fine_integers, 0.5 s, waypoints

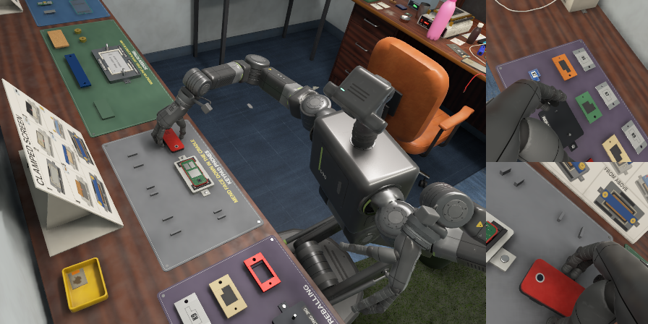R 526 -371 878, 0 0 -100, 97 23 0, 60, tips 15 9 124, 23 84 125, 6 84 125, -10 40 66, -21 39 60. L 307 323 1106, 68 -38 -63, -11 -90 42, 96, tips 15 12 123, 21 -106 124, 4 -106 125, -13 -107 122, -28 -104 102. Base. Camera 686 521 1746, -31 -61 -73, -94 33 11
52592,-37082,87843,-19538,-24576,-51,5986,1490,935,12442,2345,8431,12524,648,8411,12513,-991,4024,6607,-2149,3892,5977,30655,32339,110552,24897,786,10173,9600,1503,1198,12309,2111,-10565,12424,399,-10619,12530,-1257,-10690,12154,-2816,-10437,10222,0,0,0

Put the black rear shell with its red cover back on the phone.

52587,-37094,87874,-19543,-24570,-53,4379,1501,1731,12445,2343,7493,12525,645,7481,12519,-993,4026,6638,-2110,3896,6022,30635,32311,110561,24904,786,10186,9600,1502,1195,12310,2112,-10563,12425,399,-10616,12531,-1257,-10692,12153,-2816,-10435,10223,-13,-5,-2
